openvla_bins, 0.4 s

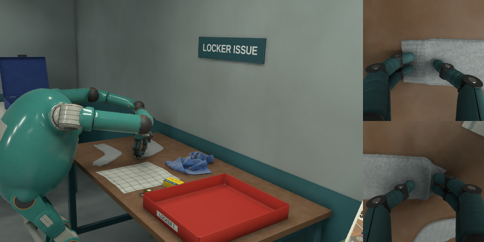R -235 187 2040, -3 97 22, -42 19 -89, 30, tips 0 -24 146, 12 23 147, -12 23 147. L -222 118 2328, 20 90 40, 44 28 -85, 31, tips 0 25 145, 12 -23 147, -12 -24 146. Base. Camera 1472, 3 -97 -23

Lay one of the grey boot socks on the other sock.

130 127 132 128 128 128 29 128 133 128 128 123 128 128 123 128 129 129 124 128 128 128 39 128 125 129 128 133 128 128 131 129 128 128 128
